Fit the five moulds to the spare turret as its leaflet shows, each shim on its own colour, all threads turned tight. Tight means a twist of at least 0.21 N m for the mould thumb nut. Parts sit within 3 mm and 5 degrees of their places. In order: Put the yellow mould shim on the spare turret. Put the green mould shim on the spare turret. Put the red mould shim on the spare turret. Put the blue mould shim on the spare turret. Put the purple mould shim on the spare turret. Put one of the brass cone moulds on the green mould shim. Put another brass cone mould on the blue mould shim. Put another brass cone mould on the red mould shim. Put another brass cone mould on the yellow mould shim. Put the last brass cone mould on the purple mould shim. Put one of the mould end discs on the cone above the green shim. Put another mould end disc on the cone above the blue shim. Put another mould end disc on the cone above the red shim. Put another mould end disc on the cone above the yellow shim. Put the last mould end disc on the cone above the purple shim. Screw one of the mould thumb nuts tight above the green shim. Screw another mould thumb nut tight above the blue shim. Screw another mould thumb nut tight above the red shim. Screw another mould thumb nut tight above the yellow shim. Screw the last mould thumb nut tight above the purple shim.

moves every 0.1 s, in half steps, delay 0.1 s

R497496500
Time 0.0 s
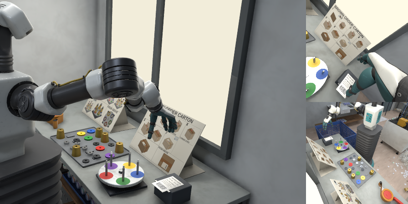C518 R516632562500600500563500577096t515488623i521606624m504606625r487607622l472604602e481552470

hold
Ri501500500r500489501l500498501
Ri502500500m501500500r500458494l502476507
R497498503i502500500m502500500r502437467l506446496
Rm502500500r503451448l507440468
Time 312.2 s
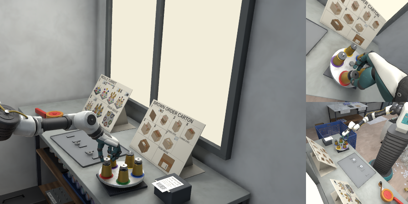C518 R464670571500600500590500543033t513518625i524565625m506567625r490543556l478542551e378609510

R517498532
R527496521500500500500t502509499
R532498507t500513499
R531496490t498515498
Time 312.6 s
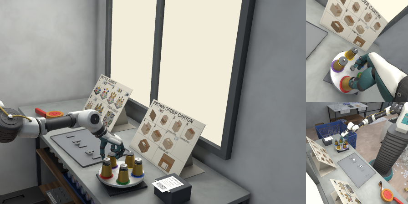C518 R467670576499600501590501543042t519513625i524569625m506571625r490543556l478542551e378615518

R524498473t494513498
R514496464
R498498460t489503499
R480498468t492497501
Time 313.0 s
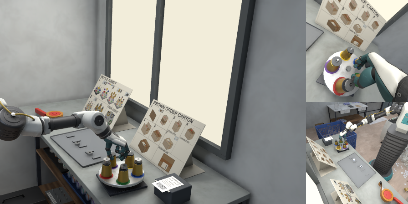C518 R471670572500600500590500543023t517532622i524569625m506571625r490543556l478542551e380614520

R469498480t494493502
R466494499t498492502
R467496516t501492501
R476496530t504493501
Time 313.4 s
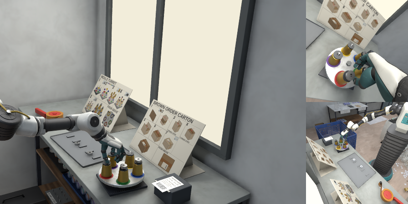C518 R466670568500600500590500543031t507524623i524569625m506571625r490543556l478542551e379609511

R486498536t507495501
R499496537t510499501
R514496532t510504500
R527496521t508508500
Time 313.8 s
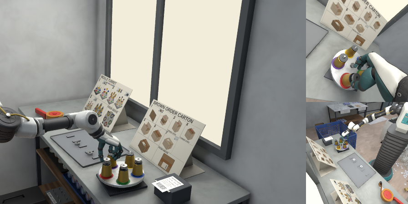C518 R464670573500600500590500543042t512513625i524569625m506571625r490543556l478542551e378612514

R532498507t504511499
R531496490t500513499
R526496475t496512499
R514496464t494508499
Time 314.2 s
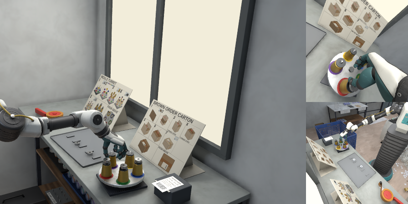C518 R470670575499600501590500543032t524523624i524569625m506571625r490543556l478542551e379616521

R498498460t492502500
R480500468t490496500
R471500479t491491501
R466500496t493487502
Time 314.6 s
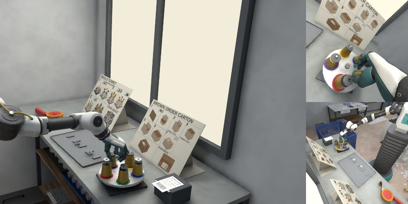C518 R469670568500600500590500543021t512534621i524569625m506571625r490543556l478542551e380610514

R465500512t498485503
R472498526t502486502
R484498536t506490502
R499498537t509496501
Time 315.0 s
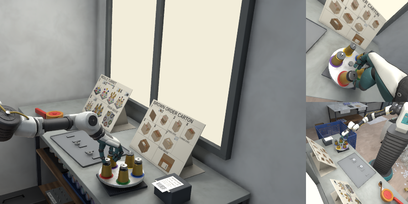C518 R464670571500600500590500543040t507515624i524569625m506571625r490543556l478542551e378611512

R514496532t509501501
R525496520t508506500
R532496507t505510500
R531498490t501513499
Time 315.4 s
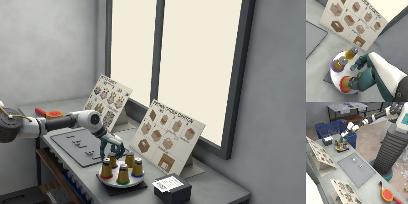C518 R468670576499600501590500543045t520510625i524569625m506571625r490543556l478542551e379616520

R526496475t497515499
R514498464t494513499
R501498460t492507499
R483500466t490499500
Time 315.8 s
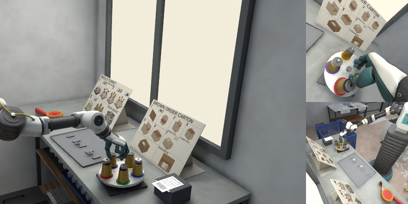C518 R471670571500600501590500543023t523533622i524569625m506571625r490543556l478542551e380613518

R470500476t488493501
R464500495t489488502
R462500512t493483503
R470498527t498482503
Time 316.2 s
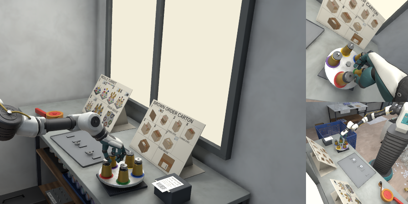C518 R467670569500600500590500543025t505530621i524569625m506571625r490543556l478542551e379609511

R482498535t504485503
R499498537t508492502
R514498532t511499501
R525498520t511505501
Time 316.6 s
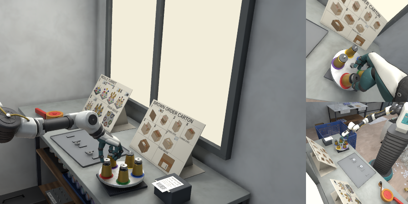C518 R465670574499600500590500543047t509508624i524569625m506571625r490543556l478542551e378614516

R532496507t509511500
R531498490t504515499
R526496477t498518499
R514498467t495515499
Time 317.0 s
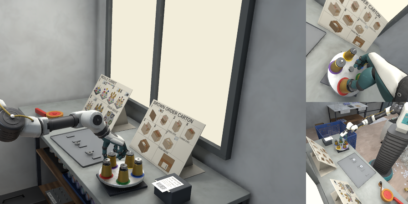C518 R470670575499600501590501543042t527513624i524569625m506571625r490543556l478542551e379615521

R502496462t492515499
R491496462t487512499
R479496470t484502500
R467500489t485492502
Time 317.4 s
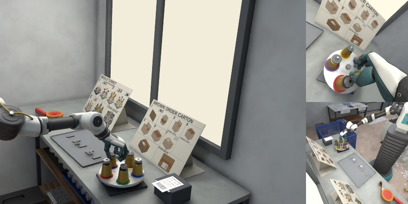C518 R470670570500600501590500543018t525537621i524569625m506571625r490543556l478542551e380612517

R462500506t483485503
R468498512t487478504
R476498508t494473505
Rt498472505
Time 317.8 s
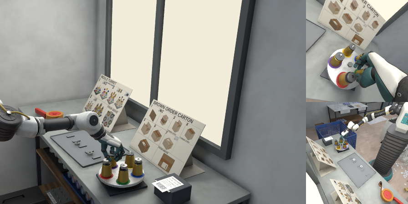C518 R466670570500600500590499543018t503537619i524569625m506571625r490543556l478542551e379609511

Rt503476504
Rt507484502
Rt511502501i500502500r500499502l500499502
Rt510510500r500499504l500499503
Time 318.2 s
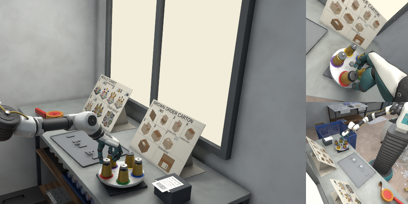C518 R464670570500600500590500543045t506510624i524569625m506571625r490543556l478542551e378610511

R501496501t506511500r500497505l501498506
Rt503508500r500499506
Rt503509500
Rt503510500r500500502l500500502
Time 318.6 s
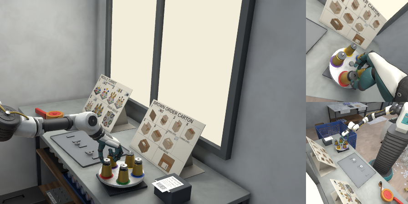C518 R464671570499600500590500543040t513516625i524571625m506571625r490541564l479540557e378610512

R502496504t503511499r500500501
Rt504512499
R500496508t504513499
R498496523
R499496537t504514498
R512496540t504516498
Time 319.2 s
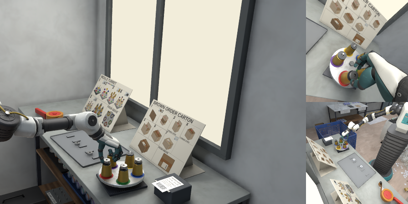C518 R464670571499600500590501543040t514516625i524571625m506571625r490541564l479540558e378613514

R526496531t503517497
R536496514
R535496497t498502499l500499500
R527496479t497492501r500500501l500499501
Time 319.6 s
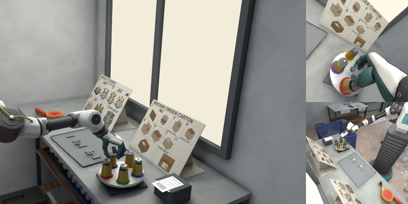C518 R469671576499600500590500543023t518533622i524571625m506571625r490541564l479540558e379616523

R515494468t497490502
R499494462r500500501
R484496464t499496501r500500501
R472498475t499496500
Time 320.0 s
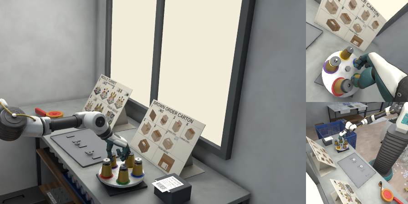C518 R472670571500600500590500543030t515526624i524571625m506571625r490541565l478539559e380614520

R461498489t499493501
R458498508t501491501
R460496518t503490502
R465496515t506489502
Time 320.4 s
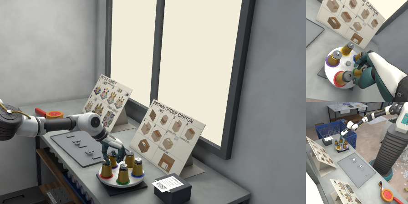C518 R467670568500600500590500544028t510528623i524571625m506571625r490541566l478539559e379609511

R471494509500494500500t510491502
R485494502500472500500t507498500
R494498500500448500500t501503499
R501498499500438500500t498505499
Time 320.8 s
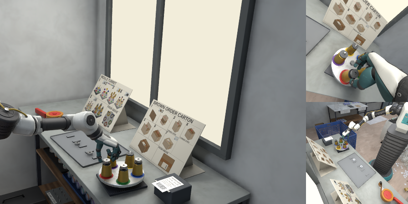C518 R462670570500600500587500550039t517517625i524571625m506571625r490541566l478539559e379606508

R501498499500436500500
R499494501500436500500
R496496502500436500500
R496494502500434500500t500501500
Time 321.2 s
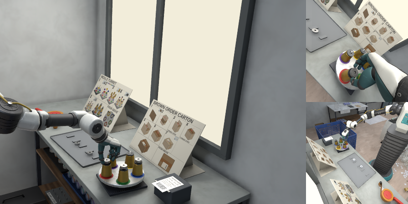C518 R463671569500600499559501581035t515521624i524571625m506571625r490541566l478539559e382601509

R496496502500428500500
R496496504501432501500
R495496506501456501500
R495496503500482500500
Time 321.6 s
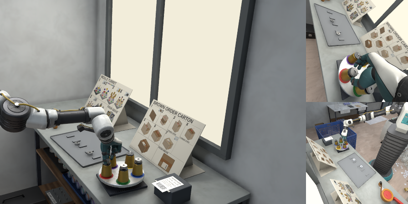C518 R463670569500600500517500598034t515522624i524571625m506571625r490541566l478539559e387605522

hold
hold
hold
hold
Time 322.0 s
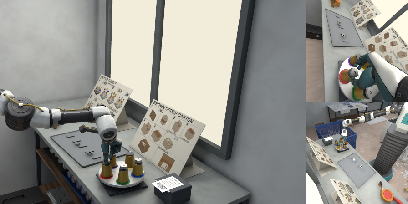C518 R463670569500600500509500600034t515522624i524571625m506571625r490541566l478539559e388605525

R494496500
R493494499
R493494499
hold
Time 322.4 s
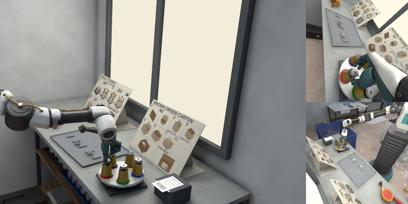C518 R462670569500600500509500600034t515522624i524571625m506571625r490541566l478539559e387605524

hold
hold
R494498500t500511500i499489500m500490500
R493498499t500508499i499496500m500497500
R493498499t500499500i500497500m500498500
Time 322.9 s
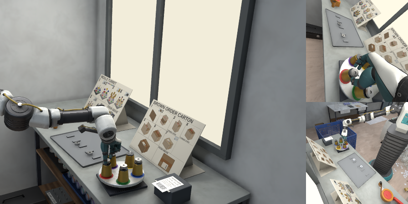C518 R462670569500600500509500600025t515526624i524566626m506566625r490541566l478539559e387605523

R494498500500504500500t501505499i500496499m500498499
R497496500500526500500t502519495i499489497m500490497r500500498l501501498
R499496499499552499500t503532488i498484495m500485494r500500497
R497496497499566499500t504535485i497483494m499484493l501501497
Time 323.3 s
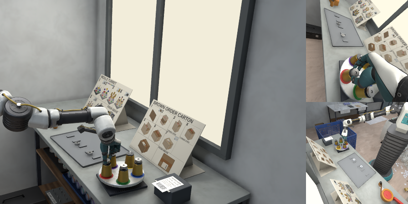C518 R462671569499600500520501598021t515528624i524563625m506565625r490541565l479539558e385604517

R499496499500566500500i497483494m499482493r500500497
R499496499500566500500t507533486m499481492r500500497l500500498
R500496500499564499500l500500498
R499496499499562499500t510533486r500500497l500500498
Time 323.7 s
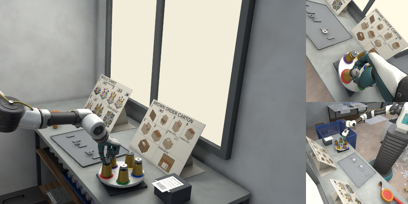C518 R461671569499600500560501580019t510530623i525562625m506566625r490541561l479540555e382600508

R500496497500564500500
R500496497501570499500t513533485r500501497l500501498
R500496497499576499500
R500496497499584499500
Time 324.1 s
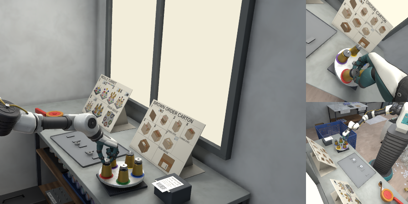C518 R461671569499600501588500548018t509531623i526561625m506566625r491541558l479541553e378607507

R500496497497600500500t515532486m499480491r499501499l500501499
R501496496497616500500
R501496496497626500500t517531487m500481491r499501499
R500496494497610500500
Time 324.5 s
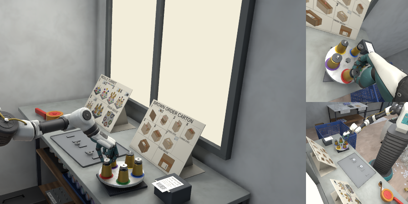C518 R462671570500600501598500483017t506531623i526560625m505566625r490542557l478542552e373624525

R495494493497566500500t521530487i495488495r500501499l500500499
R494494492499528501500t525529488
Rt525528488m498482492
Ri495484494m499485494
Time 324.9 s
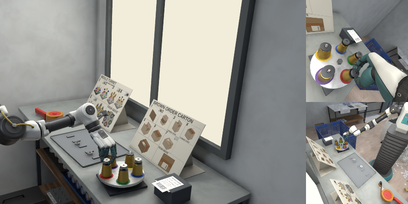C518 R462671569500600500585500447018t507531623i525563625m507564624r490543556l478542551e373627534

Rt521528488m499488494
hold
R499496504500520500500i496480493
R503496508500560500500t518530487i498479492m500494498
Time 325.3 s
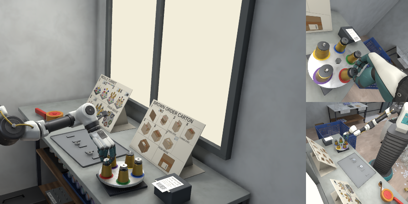C518 R461671567500600500584500445015t513531623i523565626m505557622r490543556l478542551e373627535

R505496510500594500500t517531486i497478492m500497500
R506496514500600500500t517530486i496478491m500502501
R508496512500596500500t508528489i497481494m500496499
R511492512500572497500t508524491i500484495
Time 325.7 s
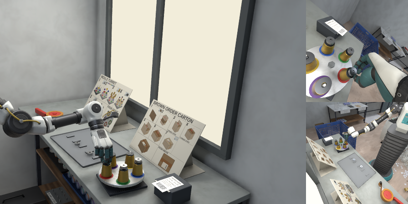C518 R460671567499600500548500412008t509535622i521563625m505553621r490543556l478542551e376626552

R510492509500540497500t510520493m500497499
Rt510509498i499487496m501497500
R506494511t510502501i499490497m501500501
Rt510497502i499492498m501502501
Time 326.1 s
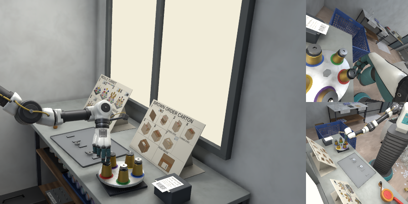C518 R460671567499600499517499401000t506546619i524560625m506553622r490543556l478542551e381620564

Rt508496502i498493498m500503501
Rt507491504i499498499m500506502r500499502l500499501
Rt505482505i500506499m500512502r500499504l501498505
Rt509476506i500511500m500516502r500497507l501497506
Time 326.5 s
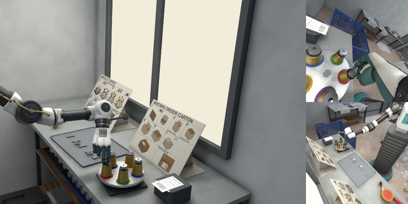C518 R461670567500600499517499401000t505545619i524561626m506558624r490542557l478541551e381619564

Rt510474505i500512500m500513501r500498507l501498506
Rt513473505i500507500r500499505
Rt512475504r500500502l500500503
Rt507489501r500500502
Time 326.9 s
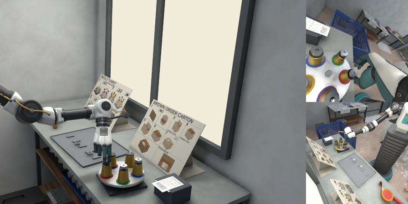C518 R462670569500600500518500402035t512523624i524573625m506573625r490540564l479539558e381619564

Rt500502500
Rt498507500
R493490502500496500500
R487480515500482500500
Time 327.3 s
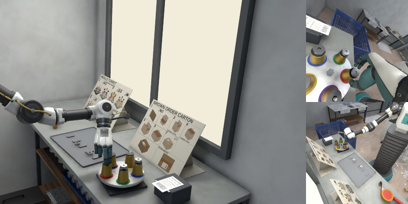C518 R462670569500600500518500402041t516518625i524573625m506574625r490540566l478539560e381619564

R478468534500464500500t499502500
R462466563501440501500
R448470585503424500500
R439480598503414500500
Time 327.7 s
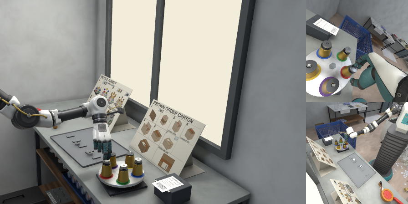C518 R457665578500600500545500411039t515520625i524574625m506574625r490540566l478539560e374628559

R437484602500412500500
R440488602500414500500
R440490605501412501500
R440494602501412501500
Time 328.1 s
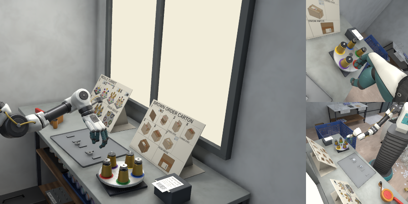C518 R446663598499600500587500451038t515520625i524574625m506574625r490540566l478539560e363636559

R439494604503412500500
R440496599503416500500
R448496588503426500500
R466498556501452501500
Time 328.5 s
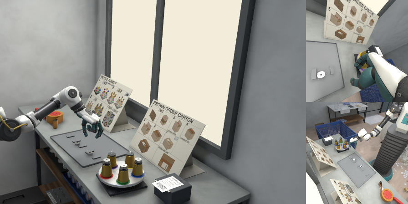C518 R434662618499600500600501507038t515520625i524574625m506574625r490540566l478539560e355640563

R484498523
R497496503500496500500
R499496499
hold
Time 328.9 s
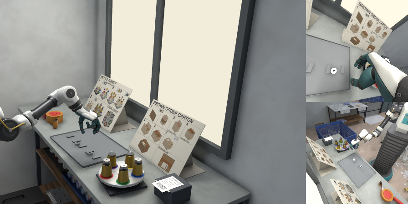C518 R432663623499600501597501522038t515520625i524574625m506574625r490540566l478539560e354640563

B502497505
B506489519
B512480537
B517473549
